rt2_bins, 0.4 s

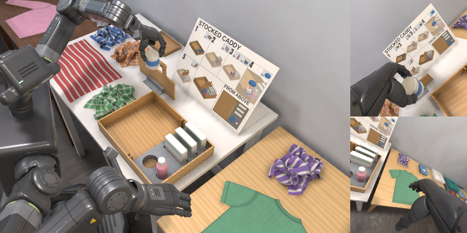R 359 -402 1077, 0 0 -100, 100 0 0, 96, tips 15 -12 123, 21 106 124, 4 106 125, -13 107 122, -28 104 102. L 510 183 1087, 1 0 -100, -98 -18 -1, 46, tips 15 -15 124, 24 -75 125, 7 -76 125, -10 -43 56, -22 -42 51. Base. Camera 281 -717 1805, 22 62 -76, 94 -33 1

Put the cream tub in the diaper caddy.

0 128 128 128 128 128 128 0 128 128 128 128 128 128 128 128 128 128 128 128 128 128 128 102 73 122 128 129 114 172 128 128 128 128 128 128 128 128 128 128 128 128 128 128 128 128 128 128
